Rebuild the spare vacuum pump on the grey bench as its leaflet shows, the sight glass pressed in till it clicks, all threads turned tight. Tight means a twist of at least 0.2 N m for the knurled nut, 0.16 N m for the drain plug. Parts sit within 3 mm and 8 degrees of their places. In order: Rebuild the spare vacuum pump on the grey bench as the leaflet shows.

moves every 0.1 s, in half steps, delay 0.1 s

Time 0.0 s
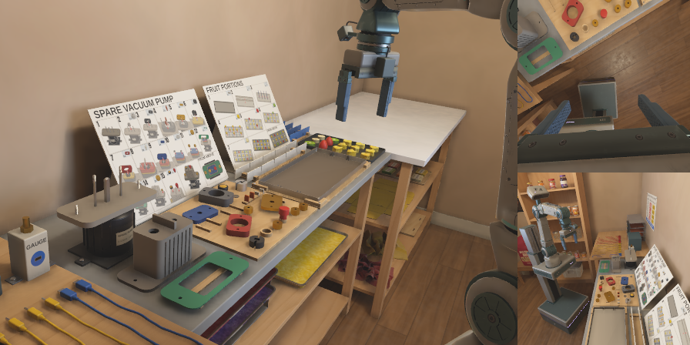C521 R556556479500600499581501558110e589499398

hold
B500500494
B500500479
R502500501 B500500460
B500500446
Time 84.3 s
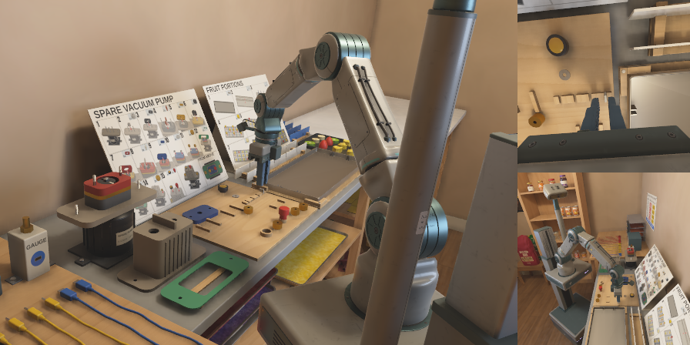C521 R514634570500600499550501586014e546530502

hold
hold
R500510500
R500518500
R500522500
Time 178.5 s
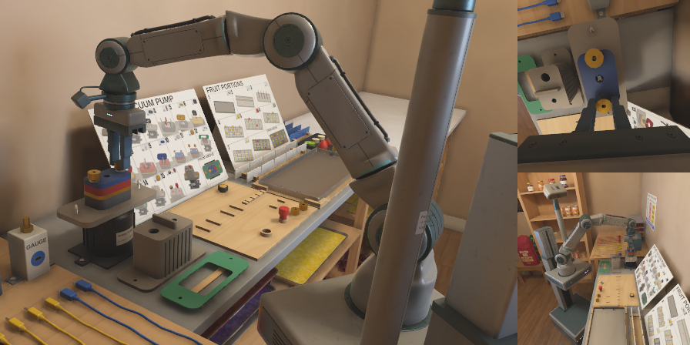C521 R433596488500600499425501566024e517522467

R502500501500616500500
R502500501500614500500
R502500501500614500500
R502500501498614499500
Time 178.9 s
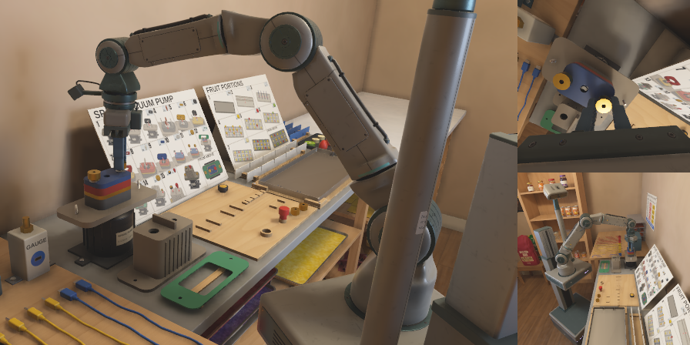C521 R433596488500600499508501600024e515521461

R502500501498614499500
R503500499500614500500
R503500499500614500500e488500470
R503500499500614500500
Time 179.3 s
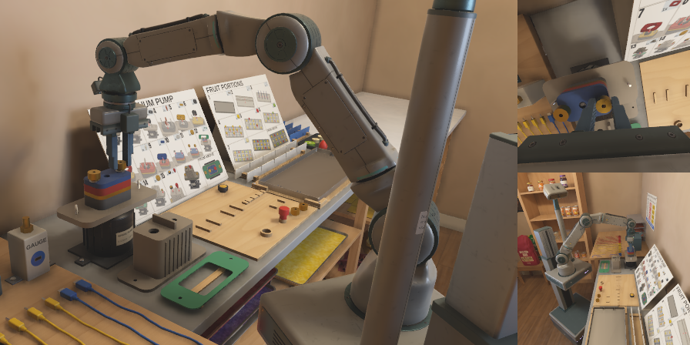C521 R433596489500600500578500562024e514521456

R503500499500614500500
R503500499498616499500
R503500499498616499500
R500500500500614500500
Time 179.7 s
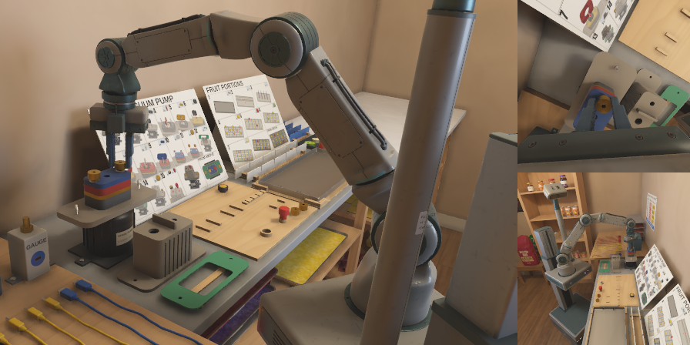C521 R433596489500600500599500484024e511521451

R500500500500614500500
R500500500500614500500
R500500500500614500500
R500500500500614500500
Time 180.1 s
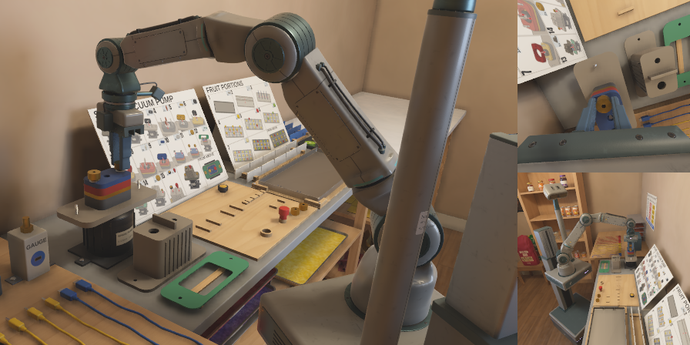C521 R433596489500600500564500423024e510522448

R500500500500606500500
R500500500500568500500
R500500500500528500500
hold
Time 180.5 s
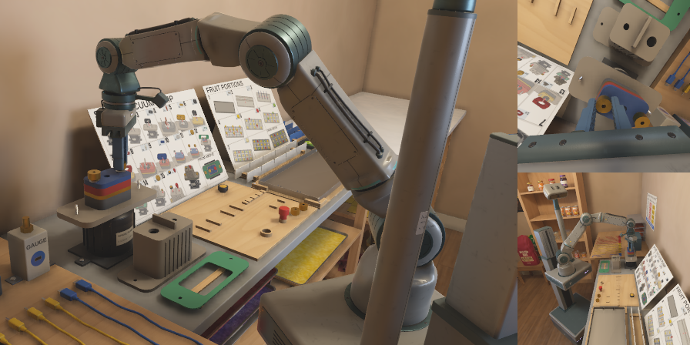C521 R433596488500600500498500400024e508523444

hold
R500500500500500500510
R500500500500500500508
hold
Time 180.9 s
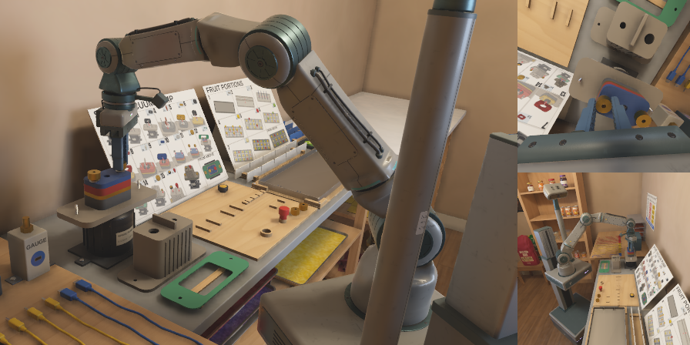C521 R433596488500600500497500400034e508523444

hold
R502500501500492500500
R502500501500454500500
R500500500500412500500
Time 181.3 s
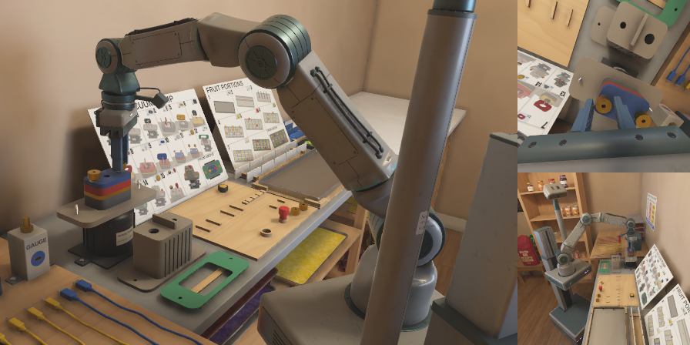C521 R433597488500600500502500400032e508523445

R500498500500390500500
R500498500500386500500
R500498500500386500500
R500500500500386500500
